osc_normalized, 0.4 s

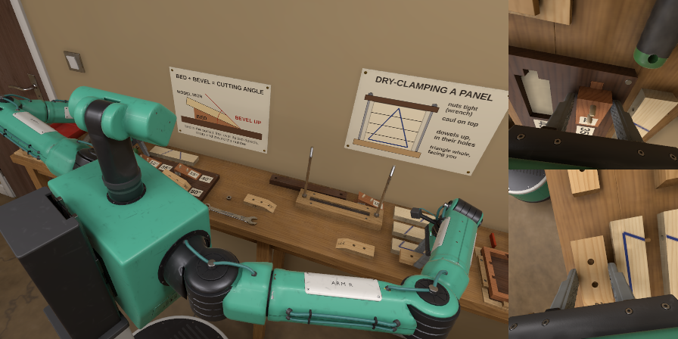R 658 -512 56, -8 20 -98, 93 37 0, 43. L 367 554 37, 13 -34 -93, 93 37 0, 54. Base. Camera -155 -550 885, 59 52 -62, 68 -74 2

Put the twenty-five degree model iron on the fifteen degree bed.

[-0.128, 0.523, 0.154, 0.038, 0.025, -0.003, 0.40, -0.002, 0.011, 0.268, 0.101, 0.036, 0.000, 0.02, 0.000, 0.000, 0.000]
